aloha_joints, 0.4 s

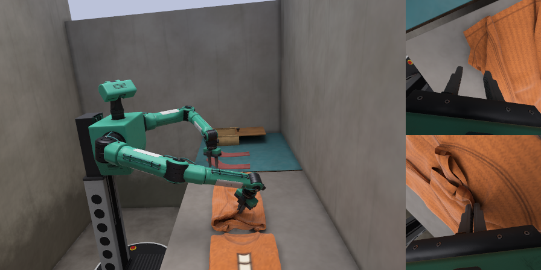R joints 80 22 -103 40 120 -87 -36, 716 -228 37, -35 30 -89, 68 -57 -46, 4. L joints 90 46 -104 107 -95 77 -58, 556 214 105, 1 0 -100, 86 -51 0, 40. Torso joints 644. Base. Camera 722 -1559 840, -12 95 -28, 99 10 -8
[1.572, 0.799, -1.807, 1.876, -1.653, 1.344, -1.014, 0.37, 1.403, 0.386, -1.801, 0.707, 2.099, -1.524, -0.621, 0.03, 0.644, 0.000, 0.000, 0.000]

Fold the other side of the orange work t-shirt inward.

[1.511, 0.789, -1.822, 1.882, -1.717, 1.301, -0.774, 0.37, 1.403, 0.386, -1.801, 0.707, 2.099, -1.524, -0.620, 0.01, 0.644, 0.000, 0.000, 0.000]
